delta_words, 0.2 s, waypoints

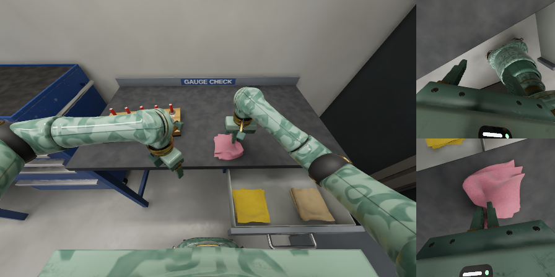R 118 476 363, -4 100 0, -100 -4 -1, 8. L -129 445 222, 0 100 -1, 76 -1 -65, 80. Base. Head 0 52. Camera 1343, 0 79 62, 100 0 0

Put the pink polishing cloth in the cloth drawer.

R left 9 up 24 away 1 tipnear 1 tipright 1 close 3 L right 0 B500500500
